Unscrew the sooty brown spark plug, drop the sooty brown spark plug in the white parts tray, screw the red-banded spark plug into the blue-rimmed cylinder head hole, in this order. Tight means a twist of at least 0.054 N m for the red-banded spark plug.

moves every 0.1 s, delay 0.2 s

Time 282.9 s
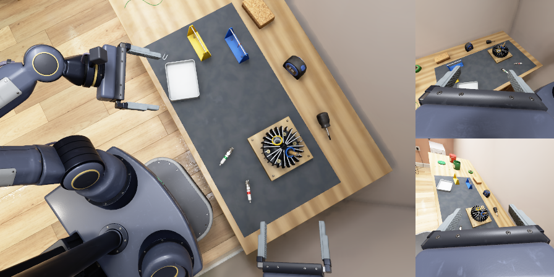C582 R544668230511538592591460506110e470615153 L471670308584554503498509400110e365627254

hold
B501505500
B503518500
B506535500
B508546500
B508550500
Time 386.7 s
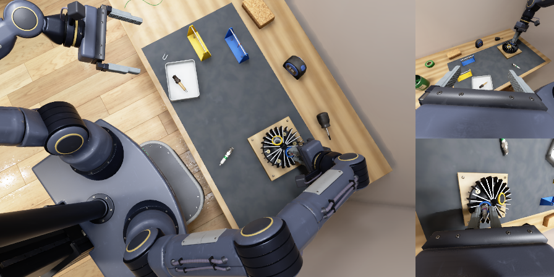C582 R564729273470591527442460571019e525635222 L459670330584554503497509400110e353627276

R499499499520441482500
R499499499519442483500
R499499499519442483500
R499500500519443483500
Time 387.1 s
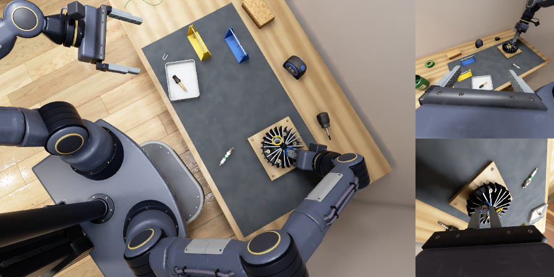C582 R564729273470591528405471493019e528636216 L459670330584554503497509400110e353627276

R499499500519444483500
R499499500520442482500
R499499499520442482500
R499500499519442482500
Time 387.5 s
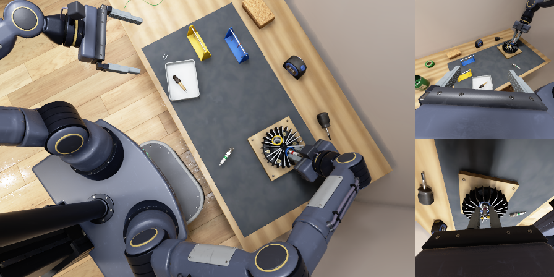C582 R564729273470591527439503421019e531639210 L459670330584554503497509400110e353627276

R499499499518445484481
R499499500512465490500
hold
R499499500501498499500
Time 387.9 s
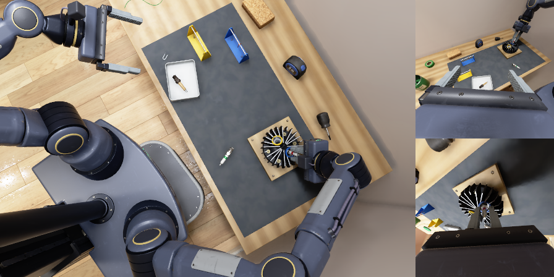C582 R564729273470591527515533407019e534643205 L459670330584554503497509400110e353627276

hold
hold
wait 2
R499499499492523507500e496494508
R499499499485545513500
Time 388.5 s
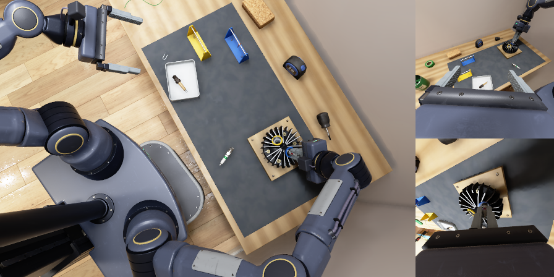C582 R564729273470591528520534408009e534643204 L459670330584554503498509400110e353627276

R499499499481556516500
R499499499481557517500
R499499499480558517500
R499499500480558518500
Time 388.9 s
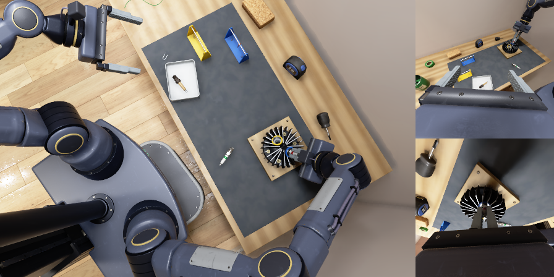C582 R564729273470591528458514410009e532641207 L459670330584554503498509400110e353627276

R499499500480557517500
R499499500480557517500
R499499499480557518500
R499499499480557517500
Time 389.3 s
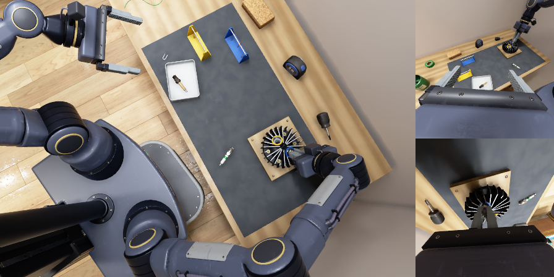C582 R564729273470591528407478472009e529638213 L459670330584554503498509400110e353627276

R499499499480558518500
R500499500480558518500
R500499500480557518500e492497520
R500499500481557518500
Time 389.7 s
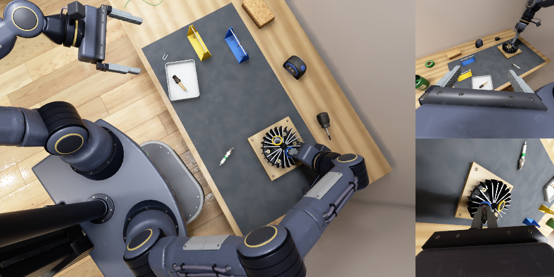C582 R564729273470591528426459554009e526635218 L459670330584554503498509400110e353627276

R500499500481557518500
R500499499481557518500
R500499499481557518500
R500499499480558518500
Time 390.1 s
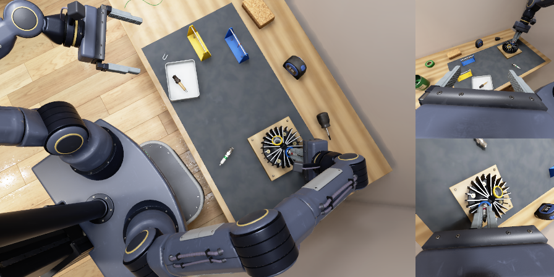C582 R564729273470591528501471596009e523634225 L459670330584554503498509400110e353627276

R500499499481557517500
R500499499481558518500
R500499499480559518500
R500499499481557517500e492503520
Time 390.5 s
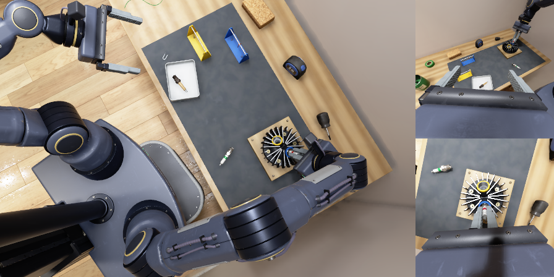C582 R564729273470591528576505565009e520634232 L459670330584554503498509400110e353627276

R500499499481558517500
R499499499481557517500
R499499499481558517500
R499499499480558518500
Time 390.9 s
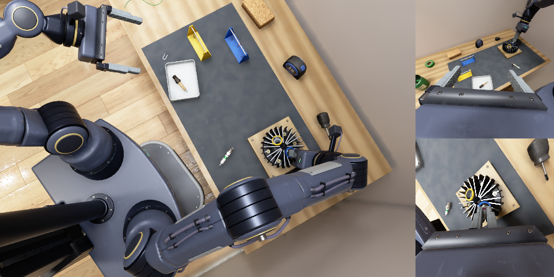C582 R564729273470591528593535486009e517635239 L459670330584554503498509400110e353627276

R499499499481557517500
R499499499482554516514
R499499499488535511510
hold
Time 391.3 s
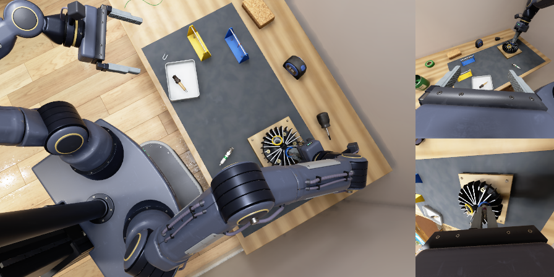C582 R564730273470591528540539417009e514637246 L459670330584554503498509400110e353627276

R499499499499502501500
hold
hold
R500500499501496499500
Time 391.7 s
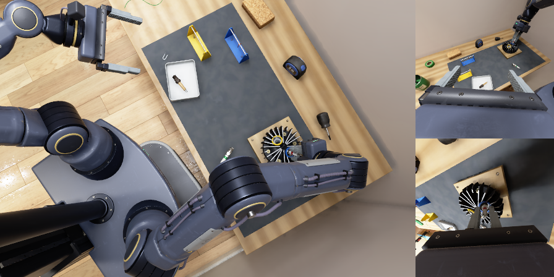C582 R564729273470591528519534408019e514638248 L459670330584554503498509400110e353627276

R500500499507477493500e501499497
R500499499514456487500
R499499500518445484500
R499499500520442483500
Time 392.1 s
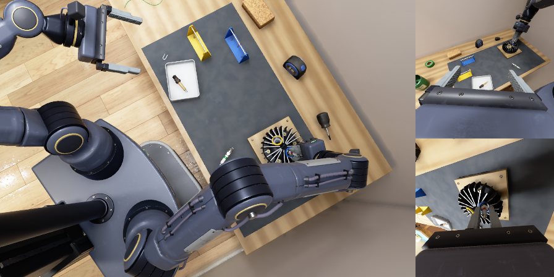C582 R564730273470591527540538416019e514638248 L459670330584554503498509400110e353627276

R499499499520443483500
R500499499519442483500
R500499499519442482500
R500499499520442482500
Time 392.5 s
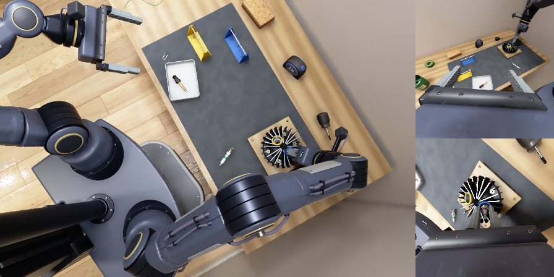C582 R564729273469591527592536484019e517635241 L459670330584554503497509400110e353627276

R499499499520442483500e506498485
R499499499519442483500
R499500500519441483500
R500499499519443483500
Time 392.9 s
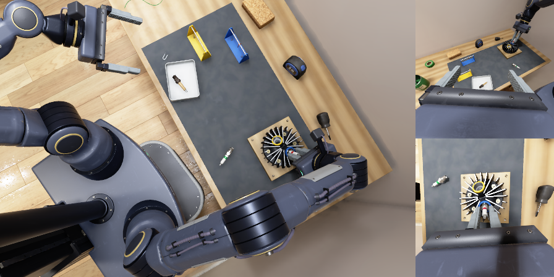C582 R564729273470591527576506565019e520634234 L459670330584554503497509400110e353627276

R500499499520442483500
R499499499520442482500
R499500500519443483500
R499499500519443483500
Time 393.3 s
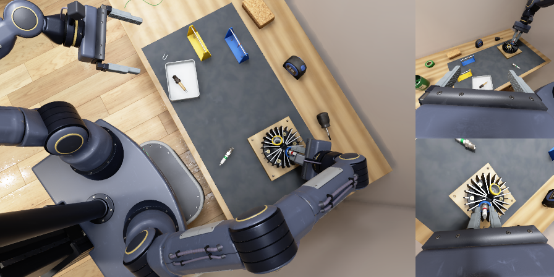C582 R564729273470591527513475596019e523634227 L459670330584554503497509400110e353627276

R499500499519442483500
R499499499519441482500
R499499499519442482500
R500499500519443483500
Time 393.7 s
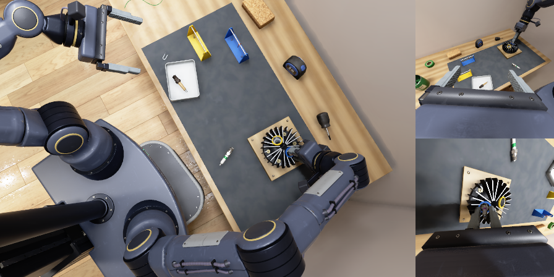C582 R564730273469591527427459554019e526635220 L459670330584554503497509400110e353627276

R500499499519443483500e506505489
R499499499520442483500
R499499499519443483500
R499499499519443483500
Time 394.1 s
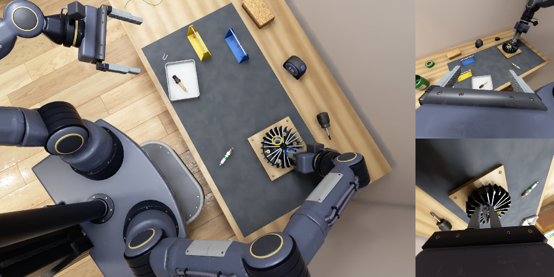C582 R564729273470591527407478472019e529637215 L460670330584554503497509400110e353627276

R499499500520441482500
R499500500520441482500
R499500500520442482500
R499499500518447484481
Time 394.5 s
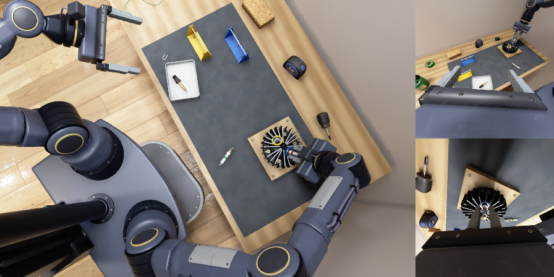C582 R564729273470591527457513410019e531640209 L459670330584554503497509400110e353627276

R499499499511465490500
hold
R499499500501498499500
hold
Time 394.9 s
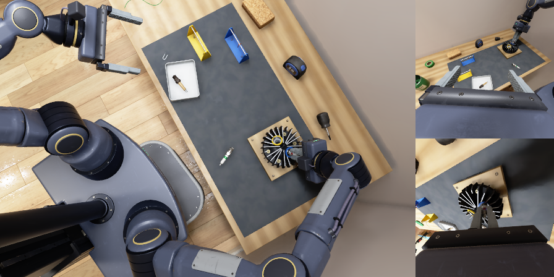C582 R564729273470591527520534408010e534643204 L459670330584554503497509400110e353627276

hold
R499499499492523507500
R499499499485546514500
R499499499481557517500
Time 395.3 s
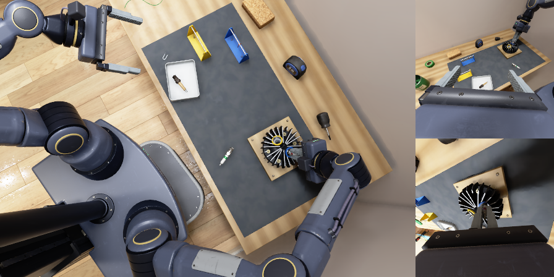C582 R564729273470591527518534408009e534643204 L459670330584554503497509400110e353627276

R499499499481557517500
R499499499480558517500
R499499500480557517500
R499499500480557517500e492492518
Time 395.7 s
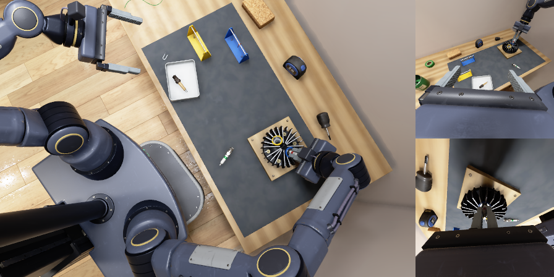C582 R564729273470591528439504421009e532640208 L459670330584554503498509400110e353627276

R499499499480558517500
R499499499480557517500
R499499499480557518500
R499499499480557518500
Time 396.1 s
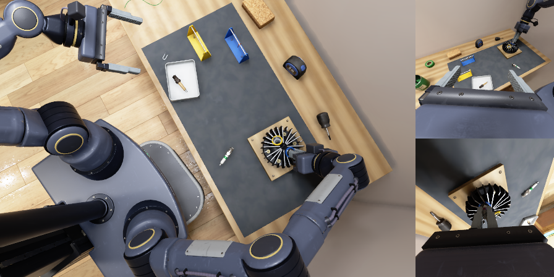C582 R564730273470591528405471493009e528637214 L459670330584554503498509400110e353627276

R499499499480557518500
R500499499480558518500
R500499499480557518500
R500499499481557518500
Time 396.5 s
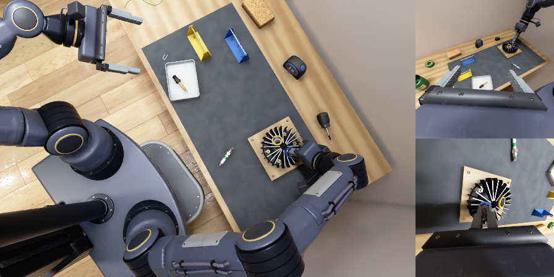C582 R564730273470591528442459571009e526635220 L459670330584554503498509400110e353627276

R500499499481557518500
R500499499481557518500e492500520
R500499499481557518500
R500499499480558518500
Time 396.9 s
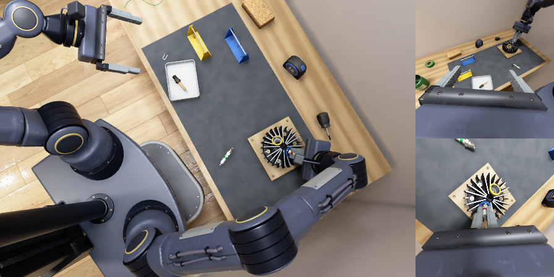C582 R564730273470591528522478595009e523634226 L459670330584554503498509400110e353627276

R500499499481557517500
R500499499481557517500
R500499499481557517500
R500499499480558518500
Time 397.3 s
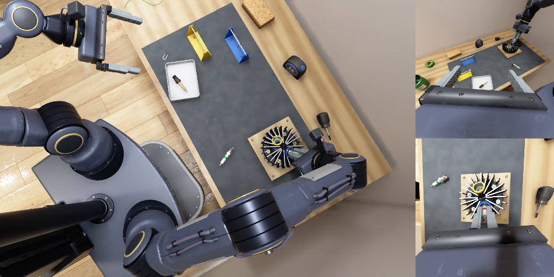C582 R564730273470591528586514548009e519634234 L459670330584554503498509400110e353627276

R499499499481557517500
R499499499481557517500
R499499499480558518500e492507520
R499499499480558518500
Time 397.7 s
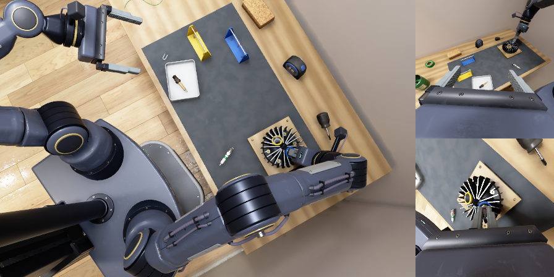C582 R564730273470591528586539466009e517635241 L459670330584554503498509400110e353627276

R499499499482554516514
R499499499488535511510
hold
R500500499499502501500
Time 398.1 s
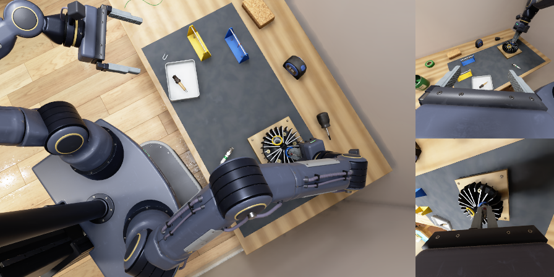C582 R564730273470591528524536410011e514638248 L459670330584554503498509400110e353627276

R500500499501496498500
R500500499507477493500
R499499499514456487500
R499499499519444483500
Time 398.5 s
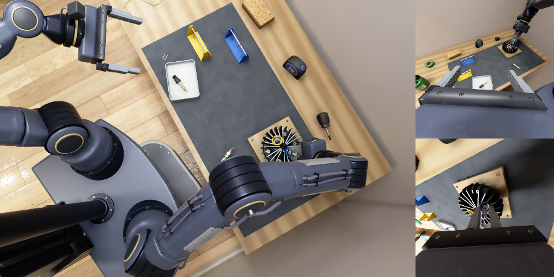C582 R564730273470591527524535409019e514638249 L459670330584554503498509400110e353627276

R499499500520441482500e506495485
R500499499519442483500
R500499499519443483500
R500499499519443483500
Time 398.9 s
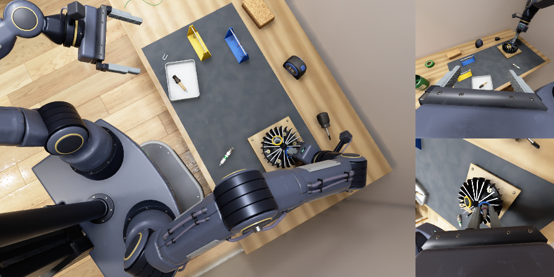C582 R564730273470591527585539465019e516636243 L459670330584554503497509400110e353627276

R499499499519442482500
R499500500519441482500
R499499499519443483500
R500500499519441483500
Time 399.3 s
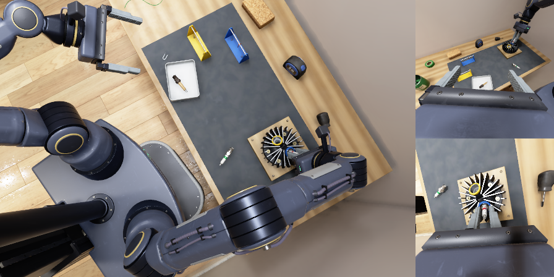C582 R564730273470591527587514547019e519634236 L459670330584554503497509400110e353627276

R500499499519442483500
R499499500519442483500
R499499499519443483500e506501487
R499499499519442483500
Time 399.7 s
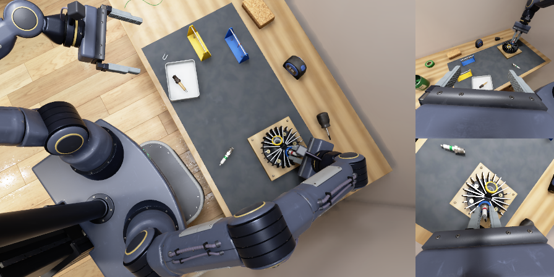C582 R564730273470591527524479595019e522634229 L459670330584554503497509400110e353627276

R499499499519442483500
R499499500520441483500
R499500500520441483500
R500500500520442482500
